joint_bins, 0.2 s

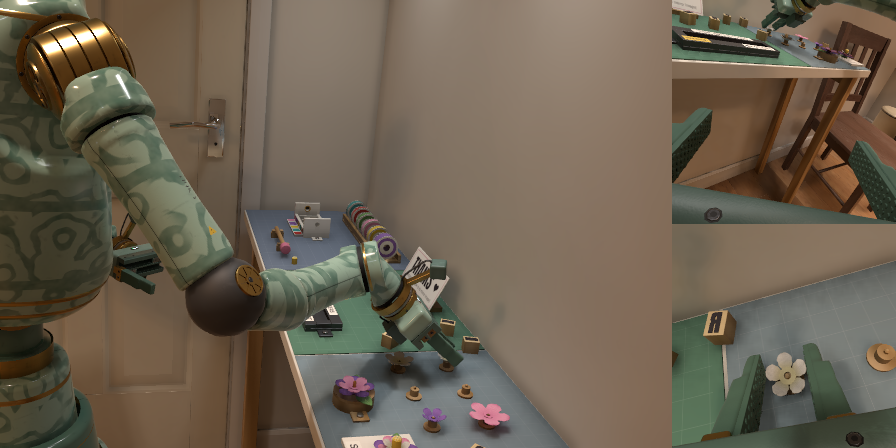R joints 26 38 -33 87 19 -66 -101, 580 -392 832, 69 -30 -66, -41 -91 0, 31. L joints -15 27 -25 99 133 -46 81, 296 71 814, 41 -91 -11, -90 -42 9, 110. Torso joints 362. Base. Camera -170 -1102 1353, 55 78 -31, 83 -55 9

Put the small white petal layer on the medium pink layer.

128 128 128 128 128 128 128 70 128 128 128 128 128 128 128 255 128 128 128 128
